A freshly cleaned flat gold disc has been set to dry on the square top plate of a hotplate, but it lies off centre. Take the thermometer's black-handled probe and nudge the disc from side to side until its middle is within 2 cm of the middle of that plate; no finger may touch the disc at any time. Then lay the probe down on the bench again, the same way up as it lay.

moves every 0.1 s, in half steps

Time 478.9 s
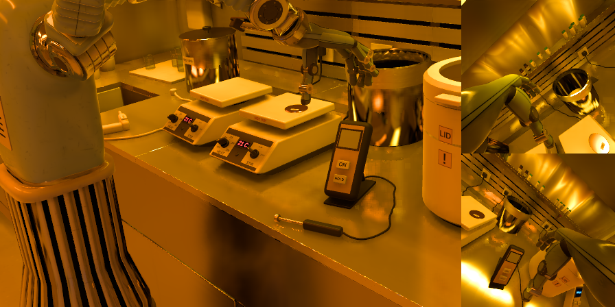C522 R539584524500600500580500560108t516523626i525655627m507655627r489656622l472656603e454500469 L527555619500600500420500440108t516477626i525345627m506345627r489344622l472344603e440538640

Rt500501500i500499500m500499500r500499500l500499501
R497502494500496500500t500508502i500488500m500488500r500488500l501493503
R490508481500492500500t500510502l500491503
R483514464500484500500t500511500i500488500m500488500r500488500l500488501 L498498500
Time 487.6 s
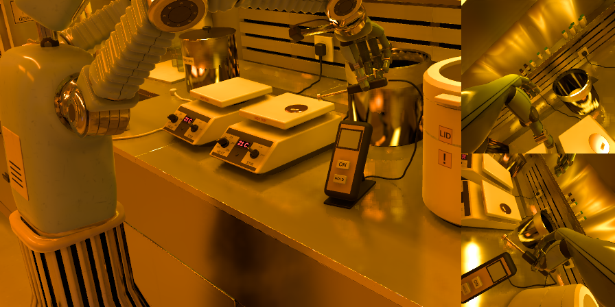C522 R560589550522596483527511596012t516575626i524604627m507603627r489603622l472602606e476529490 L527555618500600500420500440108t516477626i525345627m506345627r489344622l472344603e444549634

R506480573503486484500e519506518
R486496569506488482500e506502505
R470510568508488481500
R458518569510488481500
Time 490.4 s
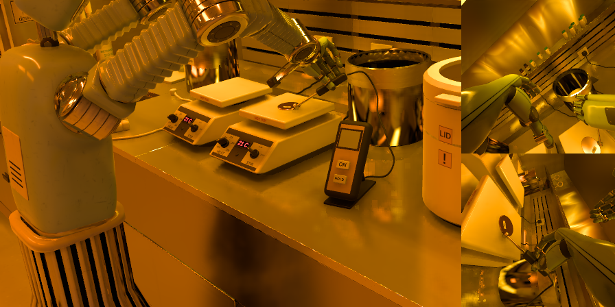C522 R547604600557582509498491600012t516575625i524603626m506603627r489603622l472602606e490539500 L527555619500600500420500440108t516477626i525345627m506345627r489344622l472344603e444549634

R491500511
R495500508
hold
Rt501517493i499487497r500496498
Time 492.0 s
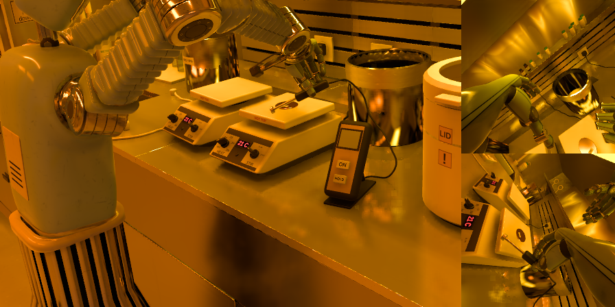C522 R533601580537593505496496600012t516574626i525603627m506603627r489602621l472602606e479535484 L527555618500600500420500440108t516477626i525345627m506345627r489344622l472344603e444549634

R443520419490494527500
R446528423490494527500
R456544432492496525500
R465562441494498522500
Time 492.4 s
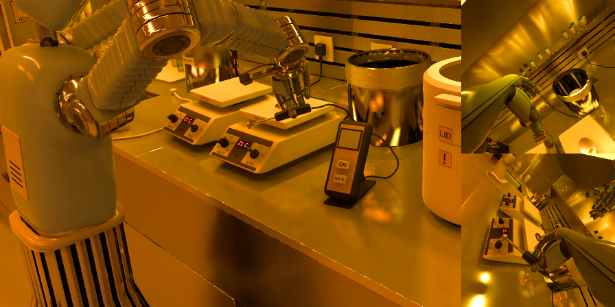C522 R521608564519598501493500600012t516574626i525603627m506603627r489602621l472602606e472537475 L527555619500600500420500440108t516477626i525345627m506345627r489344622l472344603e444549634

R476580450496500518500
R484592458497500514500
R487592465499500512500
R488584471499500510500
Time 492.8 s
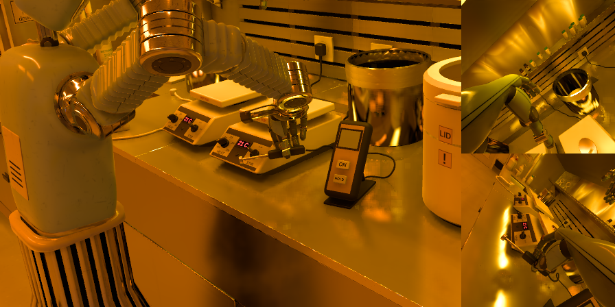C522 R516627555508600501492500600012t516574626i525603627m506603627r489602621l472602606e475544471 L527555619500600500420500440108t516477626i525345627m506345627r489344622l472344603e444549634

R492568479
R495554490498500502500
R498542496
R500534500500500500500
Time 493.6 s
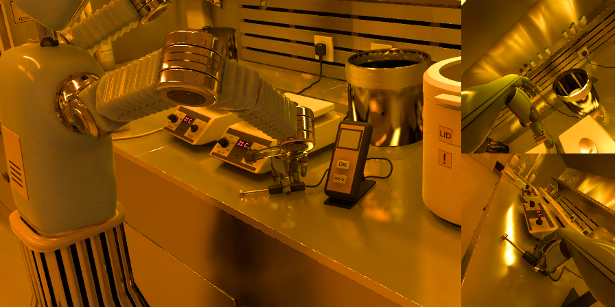C522 R515644552505600501492500600012t516574626i525603627m506603627r489602621l472602606e480555469 L527555619500600500420500440108t516477626i525345627m506345627r489344622l472344603e444549634

hold
hold
R498498500t501512496i499490498m500495498r500498500
R498494500t500505499i499497500m500498500r500499500
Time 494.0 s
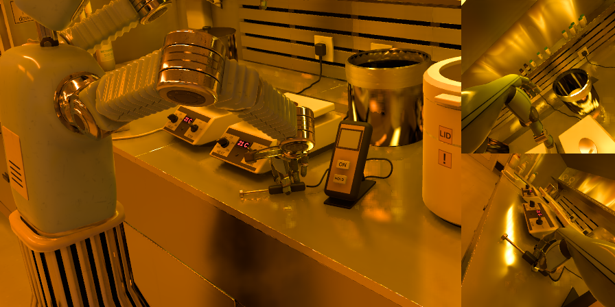C522 R515644552505600501492500600012t516574626i525603627m506603627r489602621l472602606e480555469 L527555619500600500420500440108t516477626i525345627m506345627r489344622l472344603e444549634

R500486502t500499500i500501500m500501500r500501500l500501500
R500478502t500497499i500504500m500503500r500503500l500504500
R496462502t500497502i500505500m500505500r500505500l500506500
R488446501t500486501i500515500m500516500r500515500l501513500
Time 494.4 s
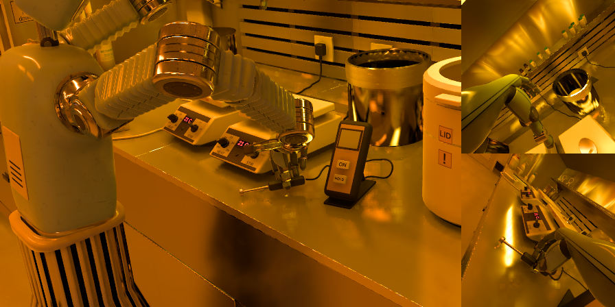C522 R515639552505600501492500600019t516571627i525606627m506606627r489605622l472605606e478551470 L527555618500600500420500440108t516477626i525345627m506345627r489344622l472344603e444549634

R476432504t501491500i500513500m500513500l501513500
R465424507t501494500i500509500m500509500r500510500l500512500
R457422508t500498500i500502500l500507500
R455426508r500501501
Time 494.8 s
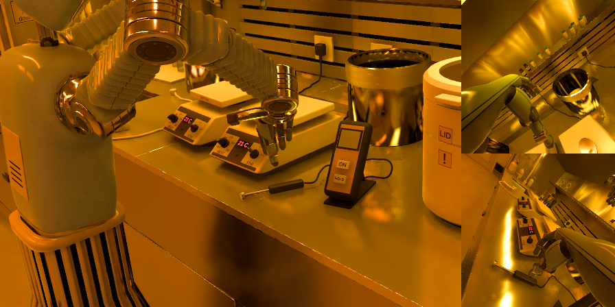C522 R508623553505600500492500600043t516559629i525619627m506618627r489619622l473620606e468537473 L527555619500600500420500440108t516477626i525345627m506345627r489344622l472344603e444549634

R465446507t500500498
R477466506t500500499
R490484503
hold
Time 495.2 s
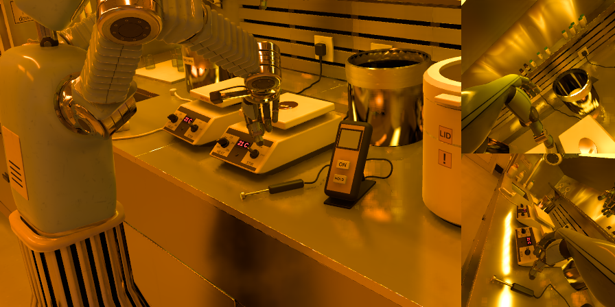C522 R503614554505600500492500600043t516560627i525619627m506618627r489619623l473621606e461530474 L527555619500600500420500440108t516477626i525345627m506345627r489344622l472344603e444549634

hold
hold
hold
hold
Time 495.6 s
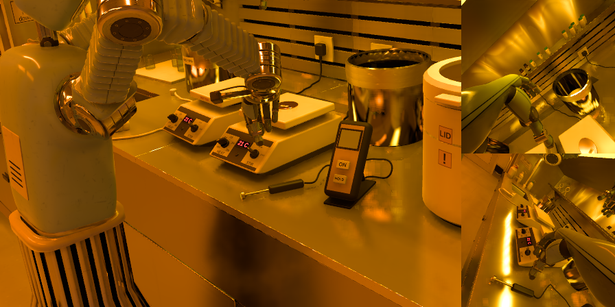C522 R503615554505600500492500600043t516560627i525619627m506618627r489619623l473621606e461530474 L527555619500600500420500440108t516477626i525345627m506345627r489344622l472344603e444549634

hold
hold
hold
hold
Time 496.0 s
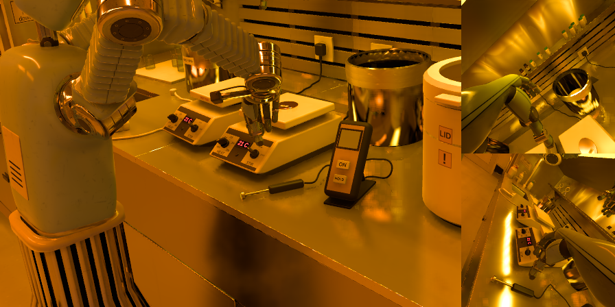C522 R503615554505600500492500600043t516560627i525619627m506618627r489619623l473621606e461530474 L527555619500600500420500440108t516477626i525345627m506345627r489344622l472344603e444549634

done
